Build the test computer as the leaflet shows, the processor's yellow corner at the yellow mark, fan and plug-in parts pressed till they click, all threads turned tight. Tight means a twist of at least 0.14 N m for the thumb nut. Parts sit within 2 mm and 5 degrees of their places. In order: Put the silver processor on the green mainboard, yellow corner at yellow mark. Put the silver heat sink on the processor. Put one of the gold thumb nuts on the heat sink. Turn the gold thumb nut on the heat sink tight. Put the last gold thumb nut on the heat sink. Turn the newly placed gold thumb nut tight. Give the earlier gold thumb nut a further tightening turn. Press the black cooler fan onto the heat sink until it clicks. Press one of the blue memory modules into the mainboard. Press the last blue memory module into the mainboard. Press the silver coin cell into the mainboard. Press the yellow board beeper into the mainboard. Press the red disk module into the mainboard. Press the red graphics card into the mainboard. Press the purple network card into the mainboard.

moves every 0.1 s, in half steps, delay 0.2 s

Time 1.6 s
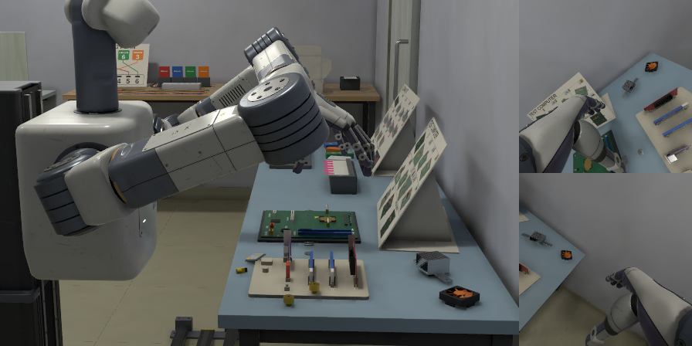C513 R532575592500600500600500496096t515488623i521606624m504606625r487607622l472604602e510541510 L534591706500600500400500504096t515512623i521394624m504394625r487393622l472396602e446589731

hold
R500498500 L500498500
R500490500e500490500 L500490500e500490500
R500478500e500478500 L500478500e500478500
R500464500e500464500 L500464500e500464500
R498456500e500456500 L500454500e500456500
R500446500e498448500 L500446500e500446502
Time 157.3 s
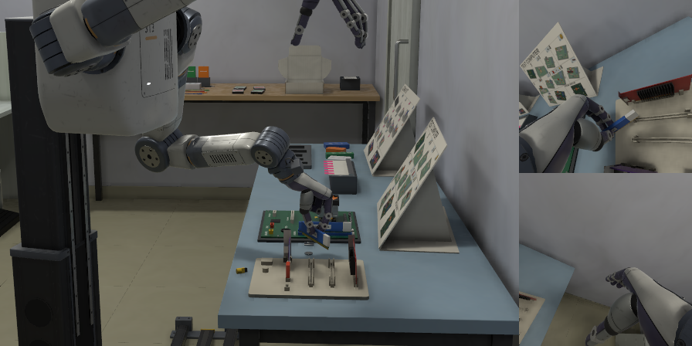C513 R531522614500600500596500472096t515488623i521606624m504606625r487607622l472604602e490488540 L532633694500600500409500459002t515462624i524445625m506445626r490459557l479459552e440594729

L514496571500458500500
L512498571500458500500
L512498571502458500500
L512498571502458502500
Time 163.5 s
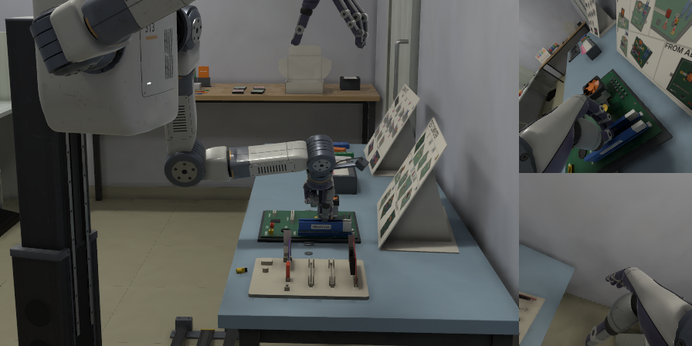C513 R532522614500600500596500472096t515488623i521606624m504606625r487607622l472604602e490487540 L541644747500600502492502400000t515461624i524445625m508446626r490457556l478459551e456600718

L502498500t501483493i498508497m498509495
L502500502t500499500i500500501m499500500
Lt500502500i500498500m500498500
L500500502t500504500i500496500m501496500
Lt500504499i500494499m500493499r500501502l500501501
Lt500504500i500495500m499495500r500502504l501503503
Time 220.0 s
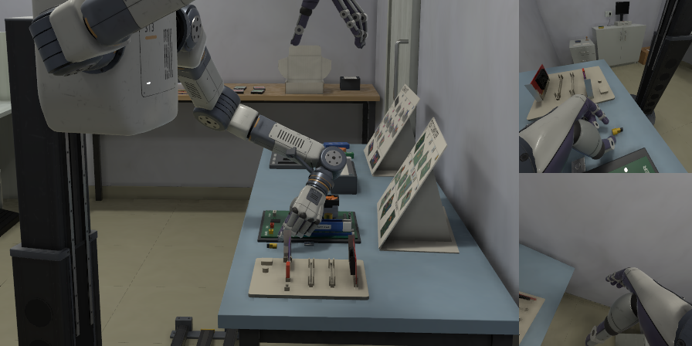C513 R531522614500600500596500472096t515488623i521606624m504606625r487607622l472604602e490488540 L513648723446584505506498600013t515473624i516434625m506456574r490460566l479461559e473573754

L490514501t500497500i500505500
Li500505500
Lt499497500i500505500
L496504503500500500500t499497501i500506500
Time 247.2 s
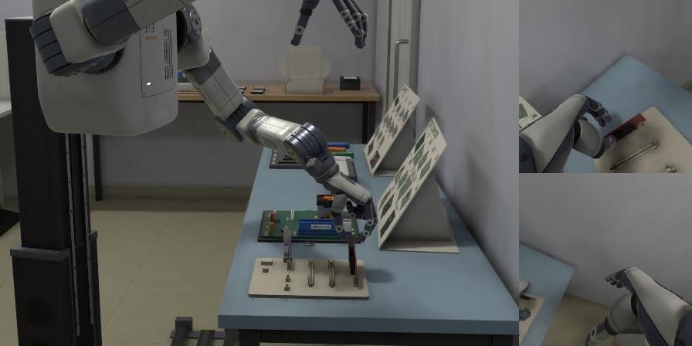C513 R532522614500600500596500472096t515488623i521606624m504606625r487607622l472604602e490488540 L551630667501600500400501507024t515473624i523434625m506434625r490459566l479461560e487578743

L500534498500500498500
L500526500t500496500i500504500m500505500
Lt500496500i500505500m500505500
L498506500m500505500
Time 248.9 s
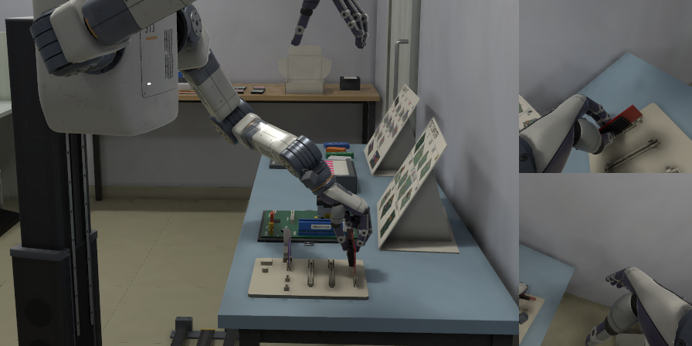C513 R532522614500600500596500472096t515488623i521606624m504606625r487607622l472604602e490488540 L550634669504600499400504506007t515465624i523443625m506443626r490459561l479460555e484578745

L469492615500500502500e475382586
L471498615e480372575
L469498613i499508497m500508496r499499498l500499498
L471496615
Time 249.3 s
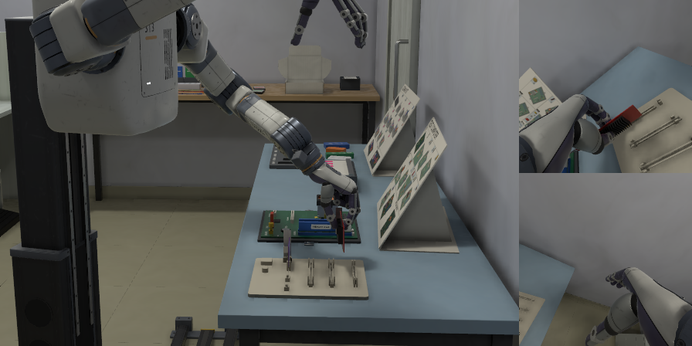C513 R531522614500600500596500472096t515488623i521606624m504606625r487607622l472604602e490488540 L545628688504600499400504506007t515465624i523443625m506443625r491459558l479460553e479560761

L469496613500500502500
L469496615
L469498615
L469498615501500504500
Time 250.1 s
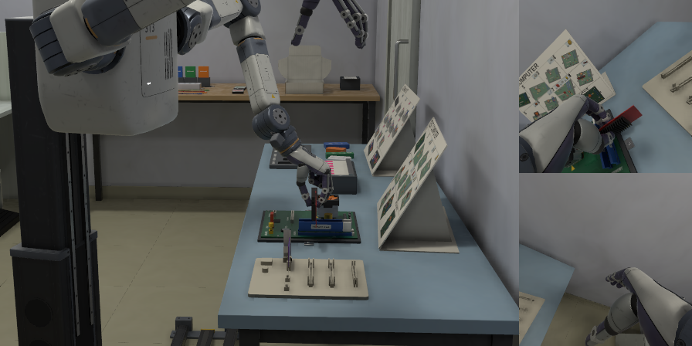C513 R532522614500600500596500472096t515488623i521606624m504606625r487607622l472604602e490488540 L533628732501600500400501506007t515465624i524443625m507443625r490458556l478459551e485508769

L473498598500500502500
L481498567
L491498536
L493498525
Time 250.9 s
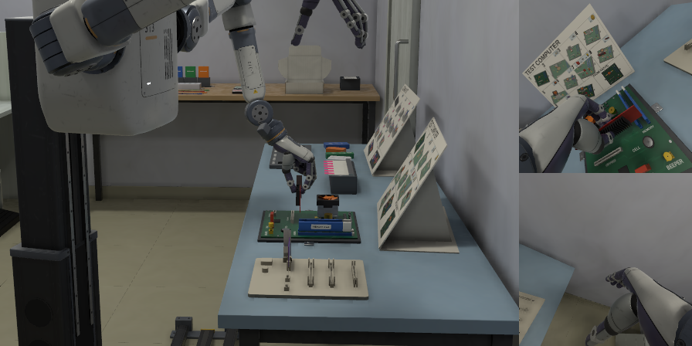C513 R532522614500600500596500472096t515488623i521606624m504606625r487607622l472604602e490488540 L525627760500600500400500506007t515465624i524443625m507443625r490458556l478459551e481500769

L493500525e442516520
L493500523e444516518
L494500519e450518515
L494502515e453520512
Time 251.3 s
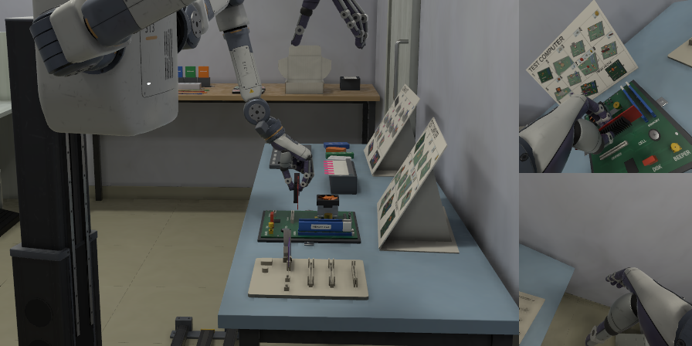C513 R532522614500600500596500472096t515488623i521606624m504606625r487607622l472604602e490488540 L524627766500600500400500506007t515465624i524443625m507443625r490458556l478459551e474501771

L498500516e449520511
L498500516e447524511
L496502517e441530512
Re500498500 L497498521502498500500m499507497r500499500l500499500e426538508
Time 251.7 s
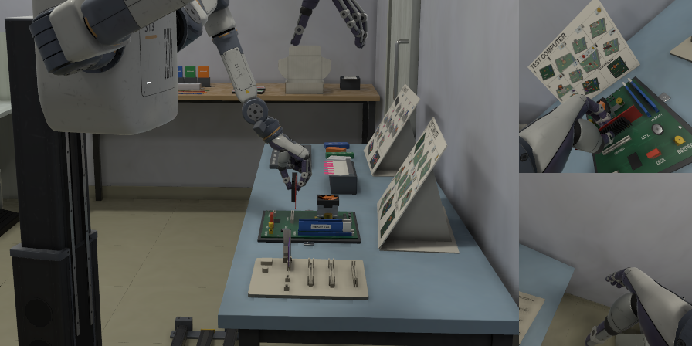C513 R532522614500600500596500472096t515488623i521606624m504606625r487607622l472604602e490487540 L522627769500600500400500506007t515465624i524443625m507443625r490458556l478459551e465505773

Re500498498 L497496525e412550506
Re500496500 L497498521e401566501
Re500500500 L495508509498500500500e415576495
L497510504e445558493
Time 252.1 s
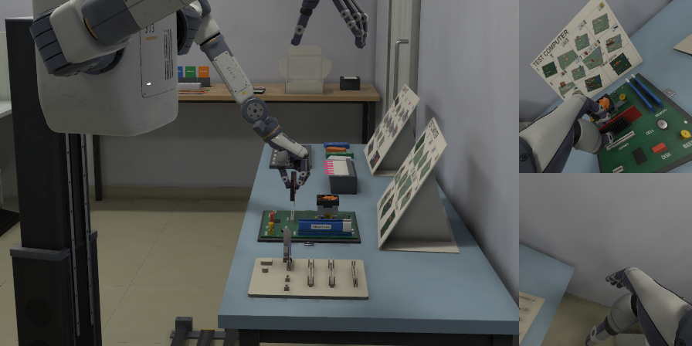C513 R532522614500600500596500472096t515488623i521606624m504606625r487607622l472604602e490487540 L522627773500600501400500505007t515465624i524443625m506443625r490457556l478458551e451511775

L499506508e469538494
L498508512e479530495
L498522514e483538494
L496532513e491540495
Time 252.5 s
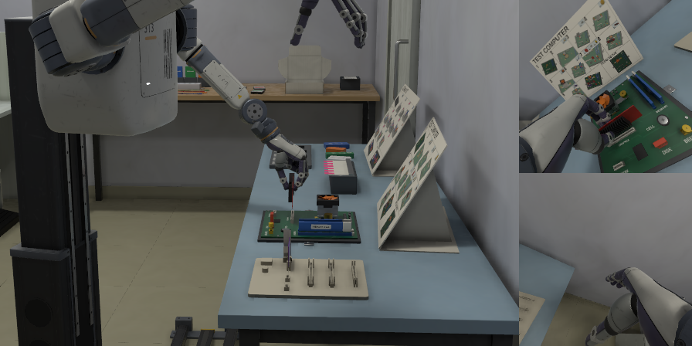C513 R531522614500600500596500472096t515488623i521606624m504606625r487607622l472604602e490488540 L521629775499600500400499505007t515465624i524443625m506443625r490457556l478458551e439523774

L497524508e496526497
Le498510498
Le500500500
Le500500500
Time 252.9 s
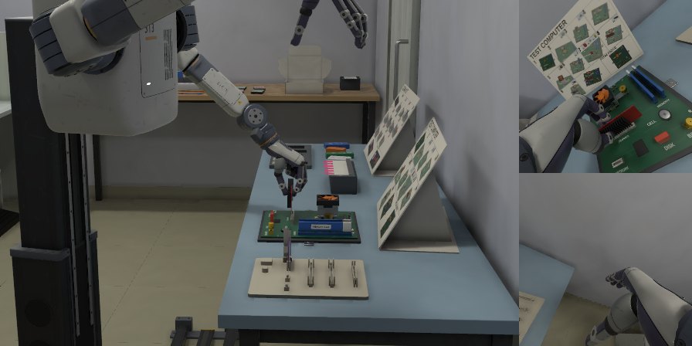C513 R531522614500600500596500472096t515488623i521606624m504606625r487607622l472604602e490488540 L520633777500600500400500505007t515465624i524443625m506443625r490457556l478458551e437529773

Le500500500
Le500500500
Le500500500
Le500500500
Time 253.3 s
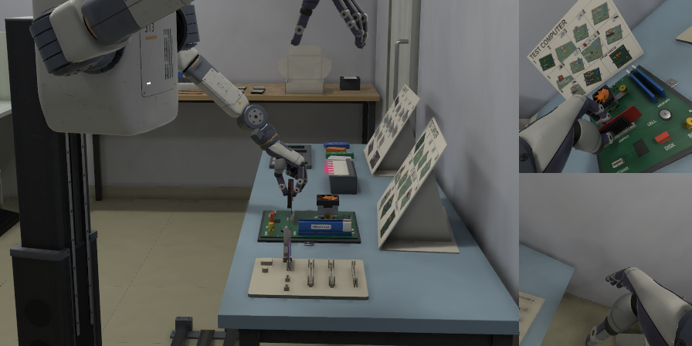C513 R532522614500600500596500472096t515488623i521606624m504606625r487607622l472604602e490487540 L520633777500600500400500505007t515465624i524443625m506443625r490457556l478458551e437530773

Le500500500
Le500500500
Le500500500
Le500500500
hold
L500506502499502496500
L500516500501504492500
L500520498501504492500
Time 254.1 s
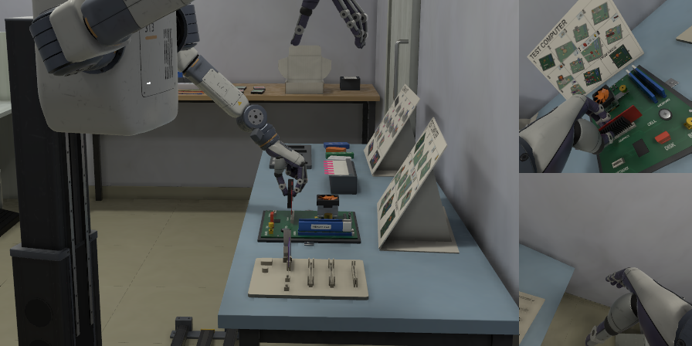C513 R531522614500600500596500472096t515488623i521606624m504606625r487607622l472604602e490487540 L520633777500600500400500505007t515465624i524443625m506443625r490457556l478458551e437530773

L500518498
hold
L500504500
hold
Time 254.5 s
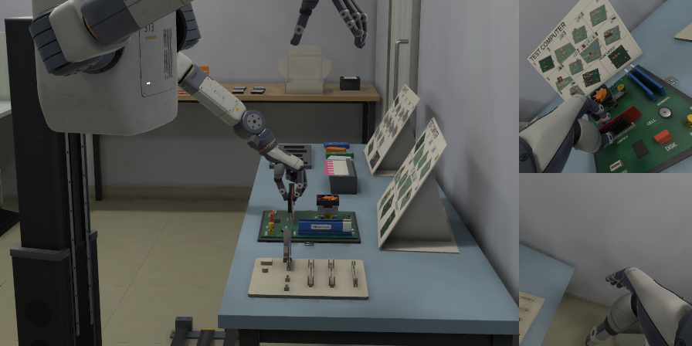C513 R531522614500600500596500472096t515488623i521606624m504606625r487607622l472604602e490487540 L520637777504600500400504507007t515465624i524443625m506443626r490457556l478458551e433537771

hold
hold
L500506500t503479492i498510496m500509496
L500510500t504473489i497513495m499512495
L500514500t504472488e488530489
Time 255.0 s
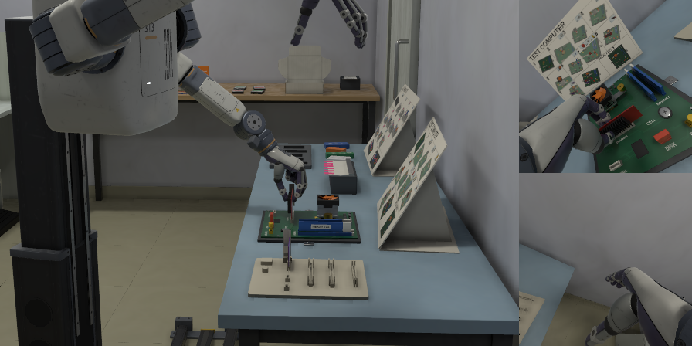C513 R531522614500600500596500472096t515488623i521606624m504606625r487607622l472604602e490487540 L520637777504600500400504507007t515465624i524443625m506443626r490457556l478458551e433537771

L500518500e477546481
L498520502i498514494m499513494e479548481
L496522503i498515494e486538484
hold
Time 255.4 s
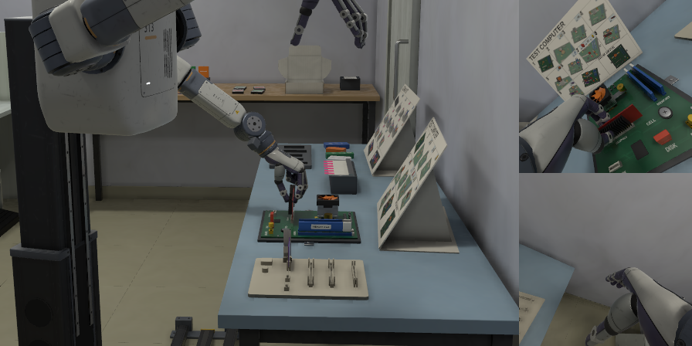C513 R531522613500600500596500472096t515488623i521606624m504606625r487607622l472604602e490487540 L521638777505600501400505507006t515463624i523442625m506443626r490457556l478458551e431542769

hold
hold
hold
L498510502
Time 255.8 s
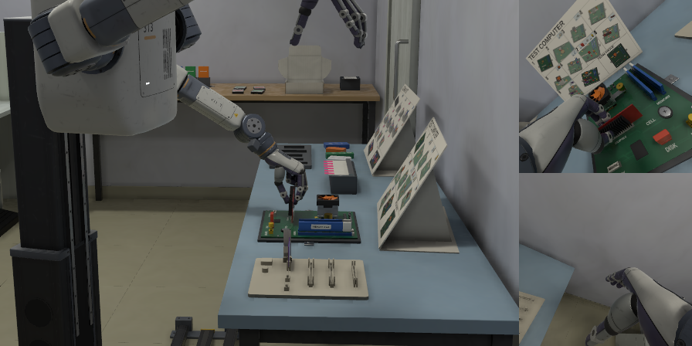C513 R531522613500600500596500472096t515488623i521606624m504606625r487607622l472604602e490487540 L521639777505600501400505507006t515463624i524443625m505443626r490457556l478458551e429546767

L498504500
L498498500
L498494502
hold
hold
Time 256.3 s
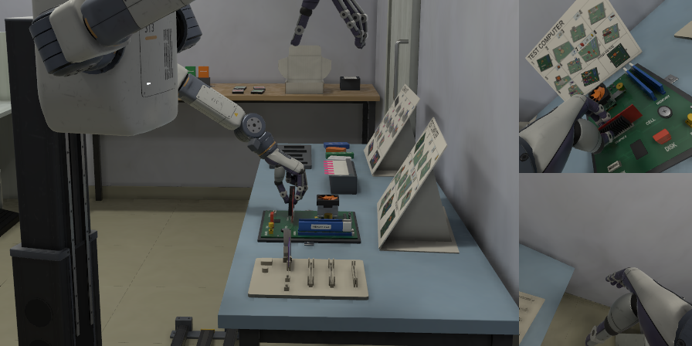C513 R532522614500600500596500472096t515488623i521606624m504606625r487607622l472604602e490488540 L521639777504600500400504507006t515464624i524443626m505443626r490457556l478458551e429545768

hold
L500498500t501486495i498508497m500507497
L500500500t500499500i500501500m500501500
Lt500502500i500498500m500498500
Lt500504500i500496500m500496500
Lt500506499i500493499m500492499r500501502l500501501
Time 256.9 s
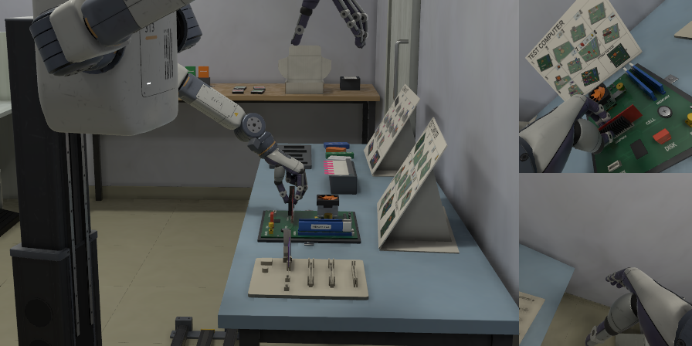C513 R532522614500600500596500472096t515488623i521606624m504606625r487607622l472604602e490487540 L521638777504600500400504507007t515465624i524442626m505442626r490457556l478458551e429544768

Lt500506500r500501504l501502505
Lt500503500m501496499l500501503
Lr500501506l501502505
Li500500501m501501500l501501504
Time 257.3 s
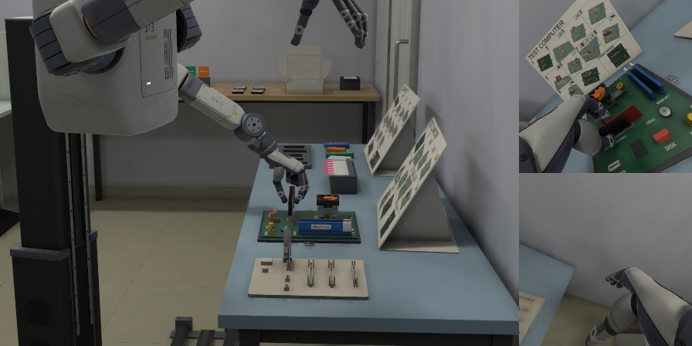C513 R531522614500600500596500472096t515488623i521606624m504606625r487607622l472604602e490487540 L521638777504600501400504507020t515470624i524436625m505435626r490458558l478459552e429544768

L500490500r500501505
L500472500r500500502
L500450500t500498500i499502499m500502499r500500502l500500502
L500434500t501489498i499507498m500506498r500500499l500500499e482460504
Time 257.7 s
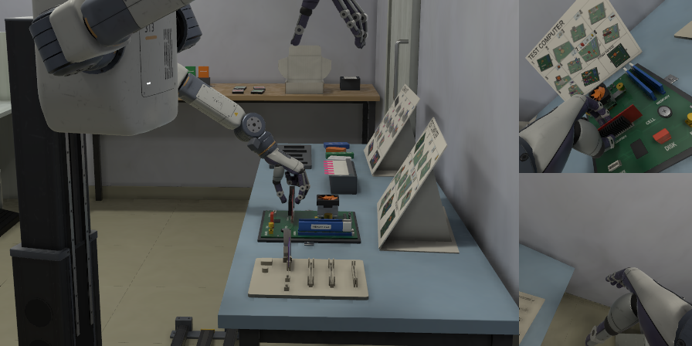C513 R531522614500600500596500472096t515488623i521606624m504606625r487607622l472604602e490487540 L520638777504600500400504507022t515471624i524434626m506435626r490459564l479461558e429544768

L500440500t500497499i499504499m500502499r500500501l500500501
L500466500t501489497i499507498m500506498r500500499l500500499
Lt499500500i500499500m500500501r500500501l500500501
Lt500491498i500503499m500505499r500500498l500500499
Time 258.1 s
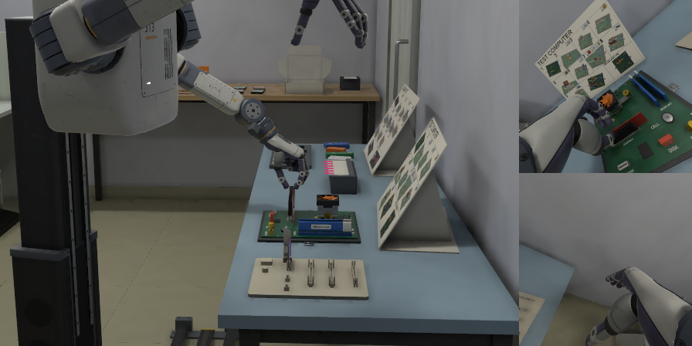C513 R531522614500600500596500472096t515488623i521606624m504606625r487607622l472604602e490487540 L520627777504600501400504507010t516465623i523440624m506439624r490459565l479461558e426537769

Lt499504501i501498501m500499501r500500501l500500501
Lt501494498i500504499m500504498r500500499l501500499
Lt499508503i500497502m500497502r500500502l501500501
Lm500497501
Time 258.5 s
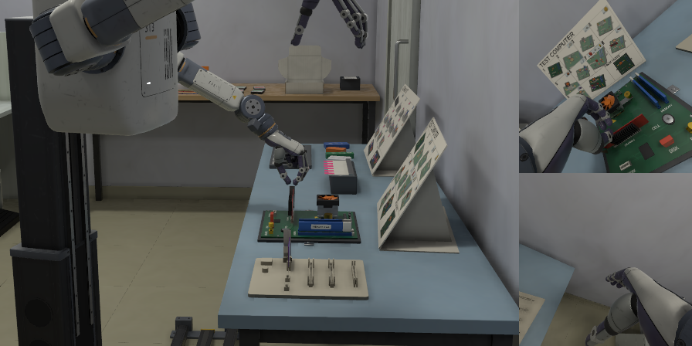C513 R532522614500600500596500472096t515488623i521606624m504606625r487607622l472604602e490487540 L521626777504600500400504507003t516460622i523442624m506442624r490459564l478461559e426536769

L500498500l500500501
L504492501502502498500
L508486501506506497500e503486504
L512482500507510495500e507476507
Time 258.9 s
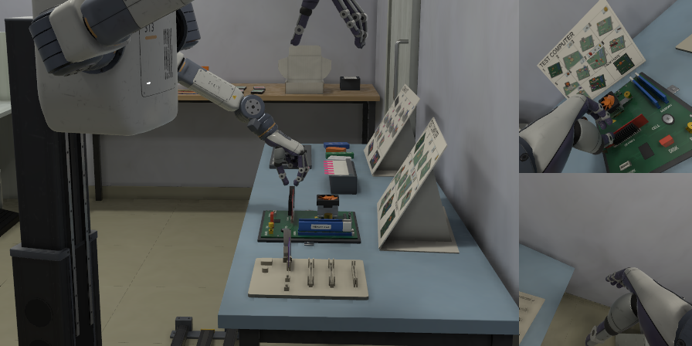C513 R531522614500600500596500472096t515488623i521606624m504606625r487607622l472604602e490487540 L521626777504600501400504507013t515467624i523439626m506439625r490459566l479461559e426536769

L516478498509512495500e515472510
L520472497511514492500e511470509
L526468495513516490500e517468510
L529466490515518490500e522462511
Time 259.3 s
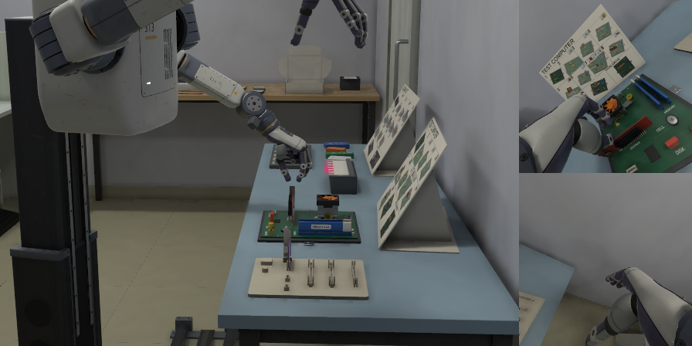C513 R531522614500600500596500472096t515488623i521606624m504606625r487607622l472604602e490487540 L523623777507600505401506513014t515468625i523439626m506439625r490459566l479461560e427533770

L534464485517520490500e524458511
L537462477518524487500e532454512
L540464470518526487500e536456511
Re500500502 L541466462518528487500e542456511
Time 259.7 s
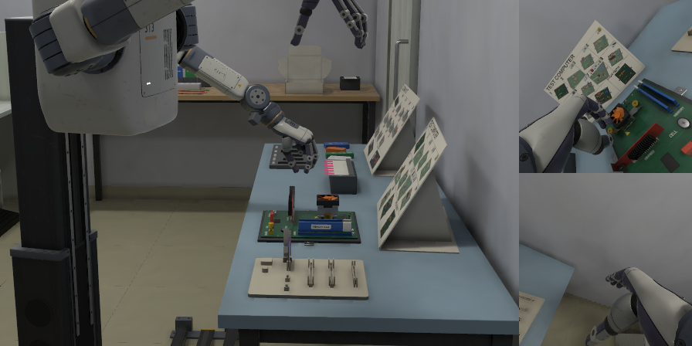C513 R531522614500600500596500472096t515488623i521606624m504606625r487607622l472604602e490487540 L528616776514598513404511525014t515468625i523439626m506439625r490459566l479461560e431526772

L542470454518528487500e543458508
Re498500500 L541476442516530486500e551460507
L541480430516530486500e558466508
L540486420514532486500e561470504
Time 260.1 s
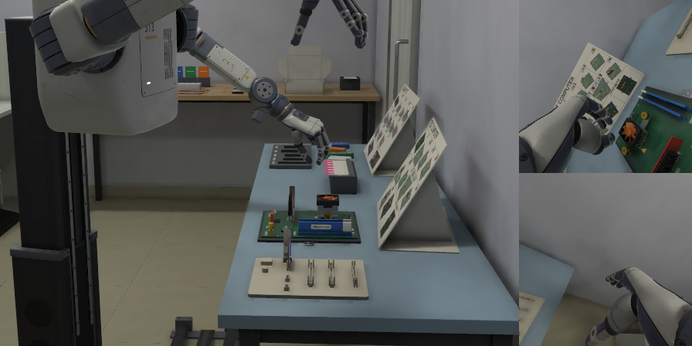C513 R531522614500600500596500472096t515488623i521606624m504606625r487607622l472604602e490487540 L537609770525594522411514543014t515468625i523439626m506439625r490459566l479461560e439517774

L537494412514530486500e569476503
L535500398512532486500e573484500
L535504384508530485500e582494497
L535512366504532485500e590512494
